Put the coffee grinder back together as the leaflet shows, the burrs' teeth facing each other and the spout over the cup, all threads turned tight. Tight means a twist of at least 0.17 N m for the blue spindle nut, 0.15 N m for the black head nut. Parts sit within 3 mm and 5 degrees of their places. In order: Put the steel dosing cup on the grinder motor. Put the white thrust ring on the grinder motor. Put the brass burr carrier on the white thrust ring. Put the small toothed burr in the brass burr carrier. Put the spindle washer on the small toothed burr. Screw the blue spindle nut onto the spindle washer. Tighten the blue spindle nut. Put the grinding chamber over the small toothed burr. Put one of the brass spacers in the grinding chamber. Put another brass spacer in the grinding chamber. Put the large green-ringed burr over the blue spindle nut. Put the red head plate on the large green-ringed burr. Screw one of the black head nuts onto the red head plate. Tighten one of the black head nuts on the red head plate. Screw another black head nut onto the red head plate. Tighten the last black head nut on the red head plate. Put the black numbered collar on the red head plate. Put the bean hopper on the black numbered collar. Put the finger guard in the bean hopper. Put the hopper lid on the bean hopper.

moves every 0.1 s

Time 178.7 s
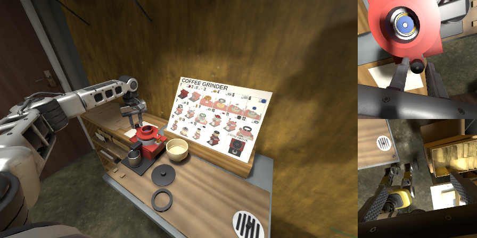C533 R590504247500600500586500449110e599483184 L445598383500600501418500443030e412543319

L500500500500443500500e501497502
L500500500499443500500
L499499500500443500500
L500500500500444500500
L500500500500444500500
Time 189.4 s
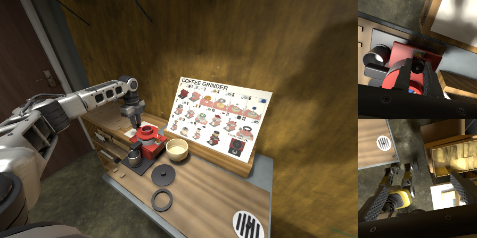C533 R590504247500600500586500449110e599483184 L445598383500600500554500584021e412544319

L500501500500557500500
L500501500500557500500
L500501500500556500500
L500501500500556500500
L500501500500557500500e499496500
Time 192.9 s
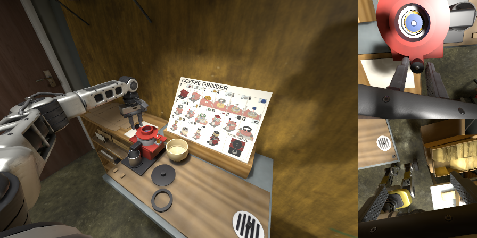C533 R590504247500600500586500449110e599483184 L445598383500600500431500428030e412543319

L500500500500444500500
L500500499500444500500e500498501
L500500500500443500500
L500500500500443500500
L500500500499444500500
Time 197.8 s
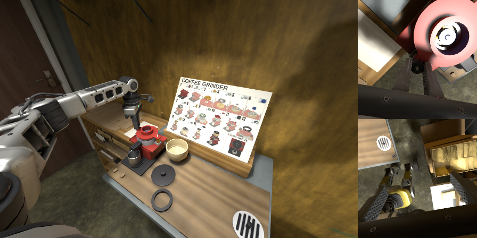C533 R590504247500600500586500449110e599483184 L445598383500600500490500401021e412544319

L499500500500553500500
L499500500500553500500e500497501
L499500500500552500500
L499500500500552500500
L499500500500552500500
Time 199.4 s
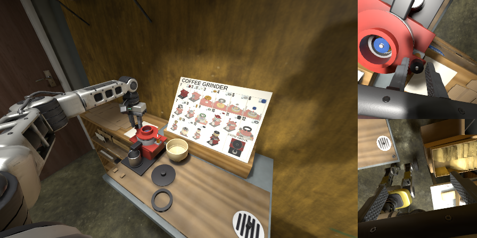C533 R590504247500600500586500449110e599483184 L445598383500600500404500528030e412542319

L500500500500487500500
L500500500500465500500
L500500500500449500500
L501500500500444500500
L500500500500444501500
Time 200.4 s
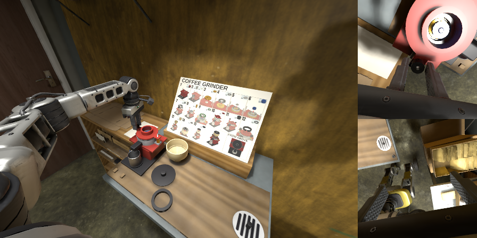C533 R590504247500600500586500449110e599483184 L445598383500600500486500401030e412543319

L499500500500443500500
L500500500500443500500e500499500
L500500500500444500500
L500500500500444500500
L500500499500444500500
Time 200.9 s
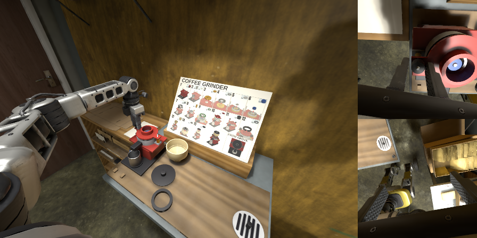C533 R590504247500600500586500449110e599483184 L445598383500600500579500439030e412544319

L500500500500443500500
L500500500500443500500e499498499
L501500500500444500500
L500500500500444500500
L500500500500443500500
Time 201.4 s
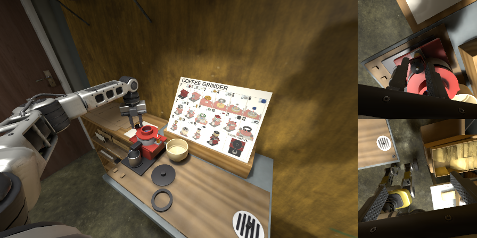C533 R590504247500600500586500449110e599483184 L445598383500600500592500539030e412544319

L500500500500443500500
L500500500500444500500
L500500500500444500500e499500499
L500500500500443500500
L500500500500443500500
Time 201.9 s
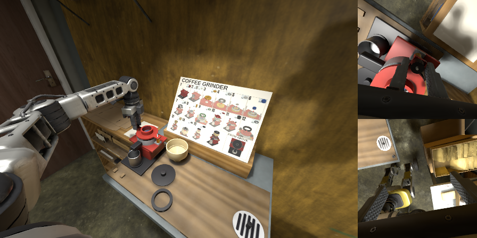C533 R590504247500600500586500449110e599483184 L445598383500600500511500599030e412545319

L500500500500444500500
L500500500501457500500
L500500500500479500500
L500500500500494500485
hold
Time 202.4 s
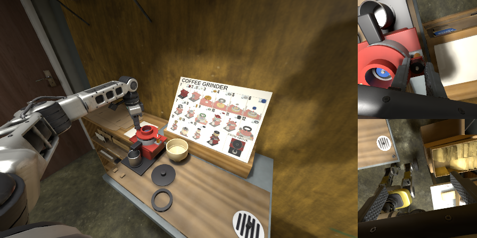C533 R590504247500600500586500449110e599483184 L445598383500600500451500587021e412546319

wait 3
L500500500500500500490
hold
hold
L500500500500522500500e500496501
L500500500500544500500
L500500500500553500500
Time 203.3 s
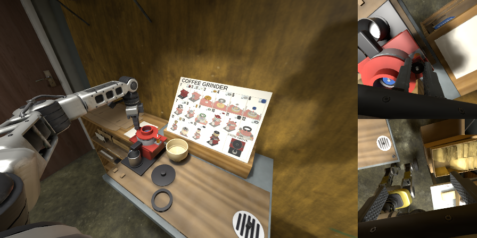C533 R590504247500600500586500449110e599483184 L445598383500600500490500600021e412545319

L500500500500551500500
L500500500500539500500
L500500500500490500500
hold
hold
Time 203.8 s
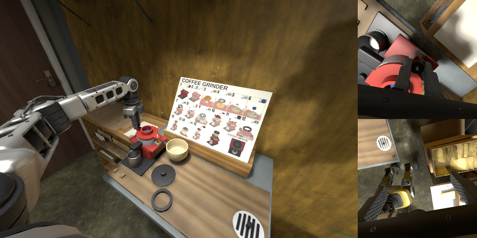C533 R590504247500600500586500449110e599483184 L445598383500600500510500600021e412545319

hold
hold
L500500500500513500500
L500500500500527500500
L500500500500534500500
L500500500500532500500
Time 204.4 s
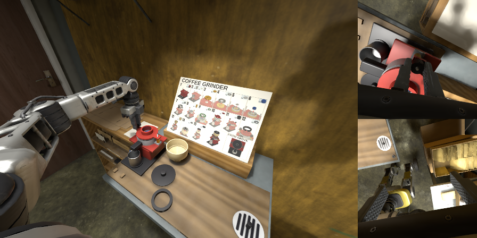C533 R590504247500600500586500449110e599483184 L445598383500600500539500592021e412545319

L500500500500520500500
hold
hold
L500500500500522500500
L500500500500540500500e499495500
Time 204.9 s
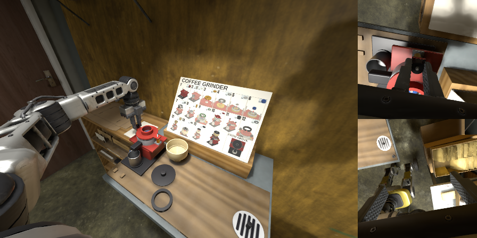C533 R590504247500600500586500449110e599483184 L445598383500600500565500576020e412545319

L500500500500530500500
hold
L500500500500497500500
hold
hold
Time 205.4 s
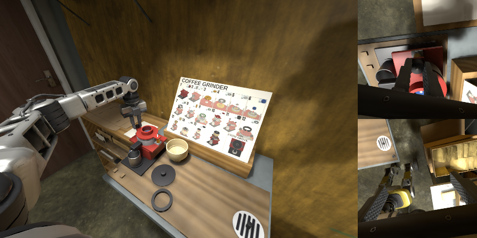C533 R590504247500600500586500449110e599483184 L445598383500600500579500561020e412544319

hold
hold
L500500500500523500500
L500500500500546500500
L500500500500556500490
L500500500500479500490
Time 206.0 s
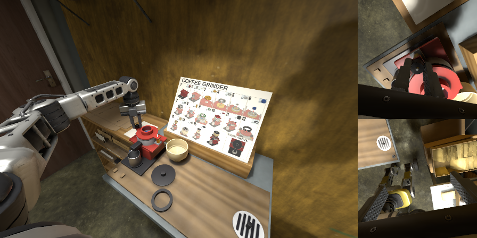C533 R590504247500600500586500449110e599483184 L445598383500600500599500513021e412544319

L500500500500455500490
L500500500500470500500
hold
hold
L500500500500500500510
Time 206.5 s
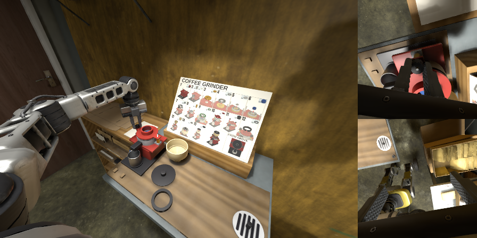C533 R590504247500600500586500449110e599483184 L445598383500600500587500549021e412545319

hold
hold
hold
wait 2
L501490499500501500500
L503480497500503500500
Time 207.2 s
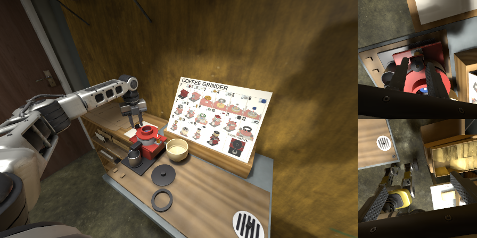C533 R590504247500600500586500449110e599483184 L446595383500600500588500548031e412545319

L511474487500505500500
L520476477500505500500
L528482468500505500500e492493496
L533491463500506500500
L536498460499506500500
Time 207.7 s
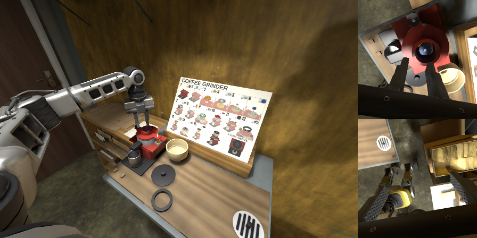C533 R590504247500600500586500449110e599483184 L459586368500600501592500539031e409541317

L536502459499506500500
L536505459499506500500
L536507460499506500500
L536508460499506499500
L536510460499506499500e512505507
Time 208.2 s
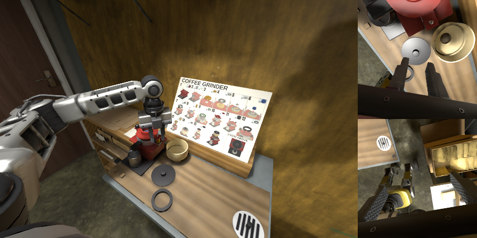C533 R590504247500600500586500449110e599483184 L478589346500600500596500528031e411544319

L535511461500505500500
L535510461500505500503
L535512460499506500500
L535513460499506500500
L535513461500506500500
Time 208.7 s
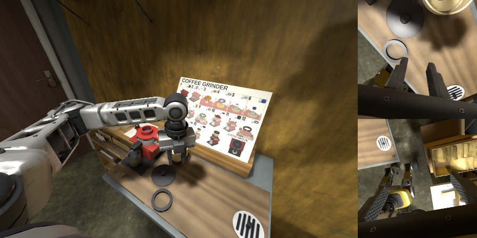C533 R590504247500600500586500449110e599483184 L498596324500600500598500518034e424550324

L534513461500506499500
L534514461500506499500
L535514462500506500500e541512505
L535514462500506500500
L535514462499506500500
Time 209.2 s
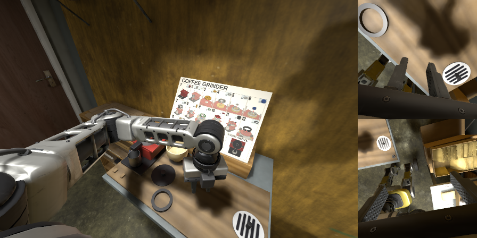C533 R590504247500600500586500449110e599483184 L516603303500600500600500507034e446557327

L534515461499506499500
L534516461500506499500
L534516462500506500500
L534515462500506500500
L534516461500506499500e543509482
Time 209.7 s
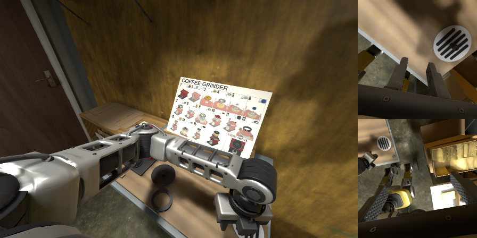C533 R590504247500600500586500449110e599483184 L535612282499600500600501496034e472565321

L533516462500505499500
L529514467500506499500
L525512472500506500500
L519509479500506500500
L513507485500505499500
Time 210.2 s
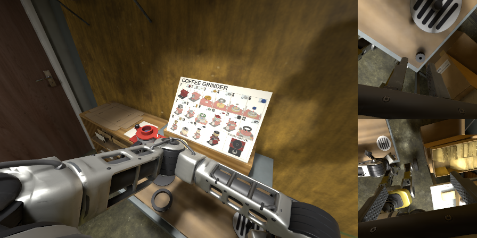C533 R590504247500600500586500449110e598483184 L548619267500600501599501485034e490568310

L507504493499503499500
hold
hold
hold
L500509500
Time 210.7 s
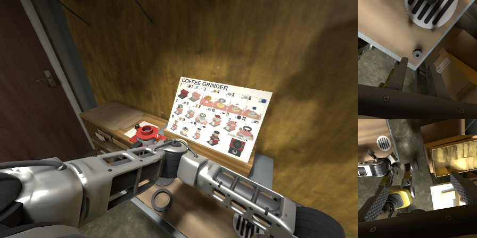C533 R590504247500600500586500449110e599483184 L550619266500600500599500483034e491569308

L500518500
L499522500
L500521500
L500517500
L500513500
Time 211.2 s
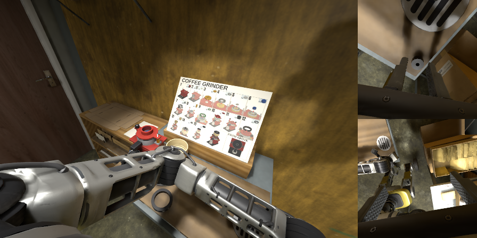C533 R590504247500600500586500449110e599483184 L550630266500600500599500483034e490573306

L500508500
L500504500
Le501497501
hold
hold
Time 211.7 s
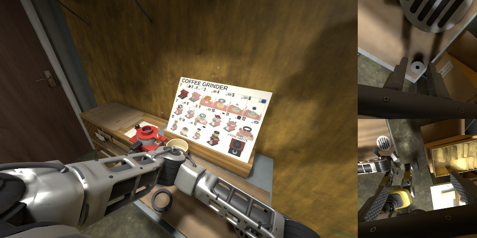C533 R590504247500600500586500449110e599483184 L550632266500600500599500483034e490573306

hold
L500500500500500500481
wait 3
L500500500500500500492
hold
hold
L496491505500494500500
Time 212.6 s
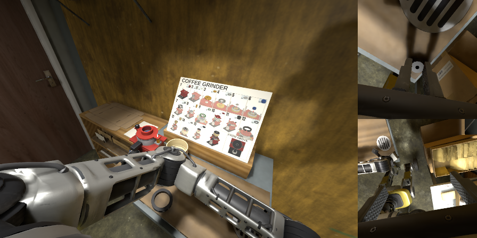C533 R590504247500600500586500449110e599483184 L550632266500600500599500483020e490573306

L492482511500487500500
L485477520500484500500
L478475528500484500500
L473474535500484501500
L471474538500485501500e466487523
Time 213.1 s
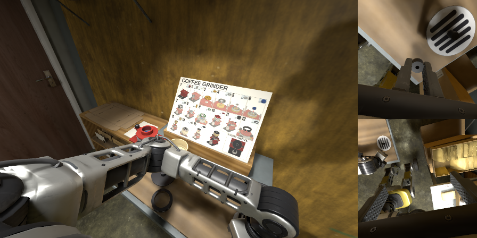C533 R590504247500600500586500449110e599483184 L540620278501600500599499511020e478571315

L470475540500485501500e463485522
L469477540500484500500e460485519
L469478540500484500500e459487515
L468478541500485501500e460487511
L468479542500485501500e460484509
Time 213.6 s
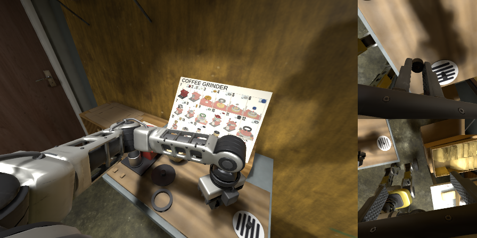C533 R590504247500600500586500449110e599483184 L523607300501600500592500539020e456563325

L469480542501484501500
L468481542501484500500
L468482542500485500500
L468482542500485500500
L468483542500484501500
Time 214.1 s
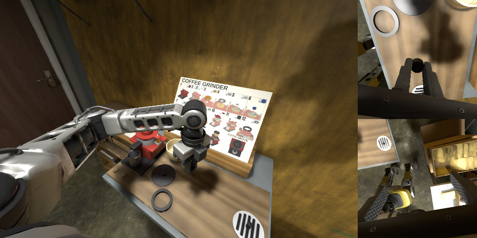C533 R590504247500600500586500449110e599483184 L506596323501600500577499564020e435555326

L467484542500484501500
L467485543500484501500
L467487543500484500500
L467488544501484500500
L467491544501485500500
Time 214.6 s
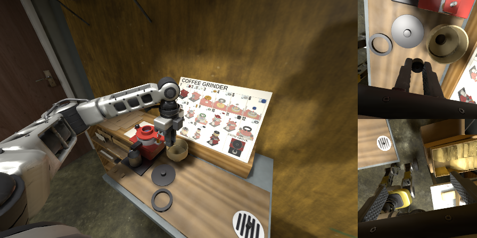C533 R590504247500600500586500449110e599483184 L488588346500600500554500584020e421549323

L467494543500485500500e487489496
L470500538500484500500e491493497
L476506531501484501500e495497498
L484512520501485501500e497502498
L492514512501486500500
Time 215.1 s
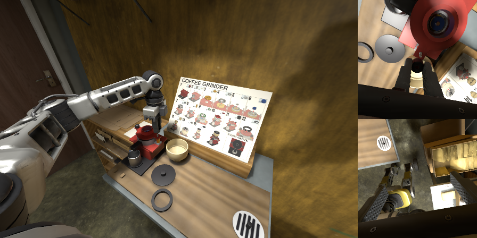C533 R591504247500600500586500449110e599483184 L474589364500600500527500596020e417546321

L497510505500491500500
hold
hold
hold
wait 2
L500501500
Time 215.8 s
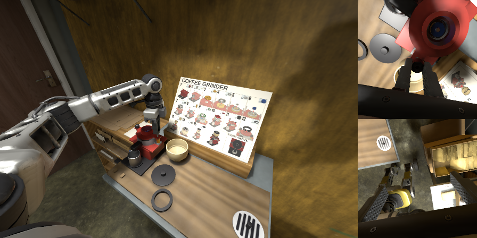C533 R590504247500600500586500449110e599483184 L473592366500600500520500598020e417547321

L500502500
L499504500
L499505500
L500505500
L500505500
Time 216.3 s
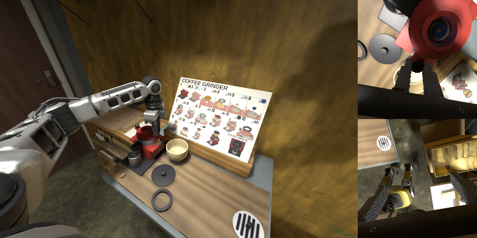C533 R590504247500600500586500449110e599483184 L473594366500600500520500598020e417548321

L500507500
L500506500
L500506500
L500504500
L500502500
L500500500
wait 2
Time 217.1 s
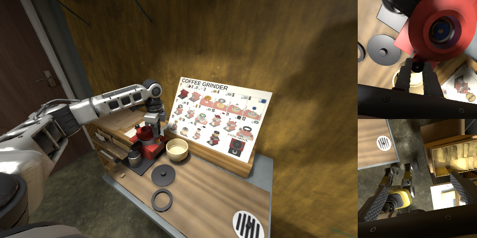C533 R590504247500600500586500449110e599483184 L473597366500600500520500598020e417549321

hold
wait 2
L500500501500524500500
L500500501500548500500
L500500500500557500500
L500500500500558500500
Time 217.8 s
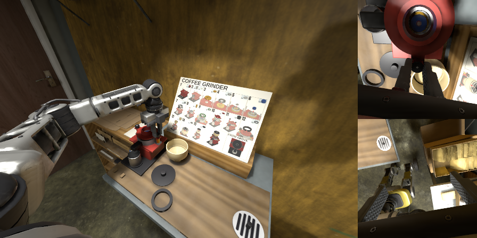C533 R590504247500600500586500449110e599483184 L473597366500600500576500564020e417548321

L500500500500558500500
L500500500500558500500e498495500
L500500500500558500500
L500500500500558500500
L500500500500558500500
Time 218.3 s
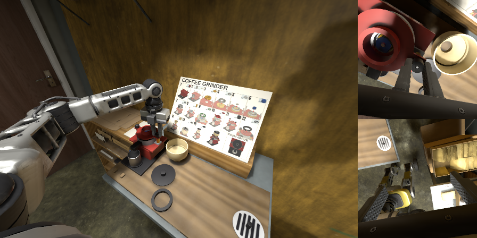C533 R590504247500600500586500449110e598483184 L473597366500600500593500462020e417547321

L499500500500558500500
L499500500500558500500
L499500500500558500500
L499500500500558500500e499496500
L499500500500558500500
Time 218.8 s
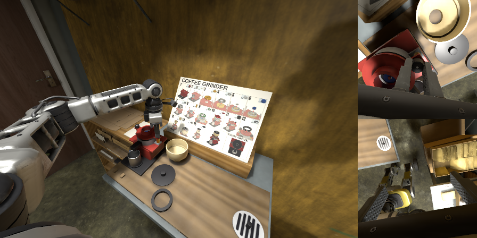C533 R590504247500600500586500449110e598483184 L473597366500600500510500400020e416546321

L499500500499558500500
L499500500499558500500
L499500500500558500500
L499500500500558500500e500496501
L499500500500558500500
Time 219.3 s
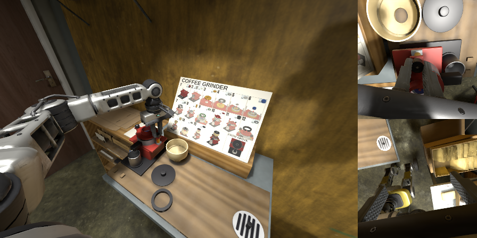C533 R591504247500600500586500449110e599483184 L473597365500600500417500445020e416545321

L499500500500558500500
L499500500500558501500
L499500501500558500500
L499500501500558500500
L499500501500554500500e499495500
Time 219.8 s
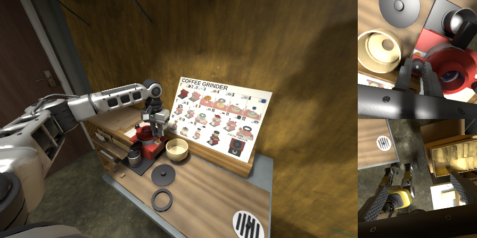C533 R590504247500600500586500449110e598483184 L473597366500600500412500547020e416545321

L499500501500534500500
L499500501501513500500
hold
hold
L499500501500499500510
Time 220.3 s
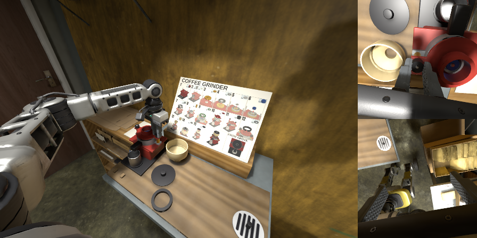C533 R590504247500600500586500449110e599483184 L473597366500600500424500565025e416544321

hold
L501500500500496500500
L501500500500477500500
L501500499500456500500
L500500500500445500500
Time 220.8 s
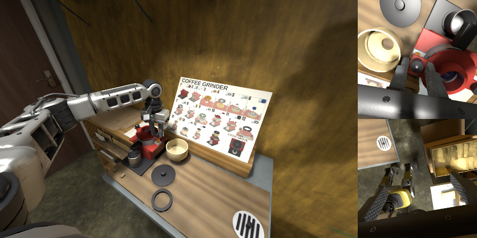C533 R590504247500600500586500449110e599483184 L473597366500600500403500526030e416544321

L500500500500443501500
L500500500500443501500
L500500500500444500500
L500500500500444500500e500500500
L500500500500444500500
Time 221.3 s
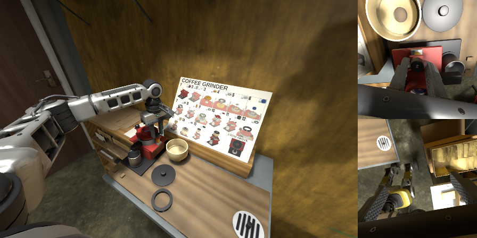C533 R590504247500600500586500449110e599483184 L473597366500600500430500428030e416546321

L500500500500443500500
L500500500500443500500
L500500500500444500500e501499501
L500500500500444500500
L500500500500443500500
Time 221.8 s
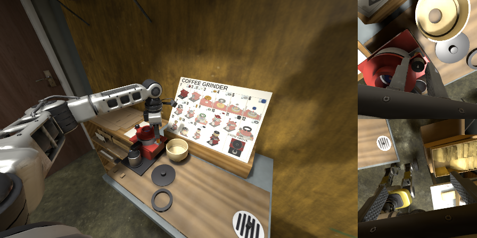C533 R590504247500600500586500449110e599483184 L473597366500600500528500404030e416546321

L500501500500443500500
L500500500500444500500
L500500500500444500500
L500500500500444500500e500500500
L500500500500443500500
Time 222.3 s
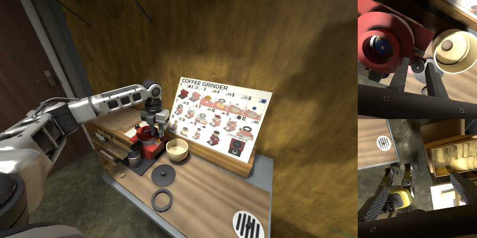C533 R590504247500600500586500449110e599483184 L473597366500600501597500477030e416547321

L500499500500443500500
L500500499499444500500
L500500500500444500500
L500500500500444500500e500500500
L500500500500444500500
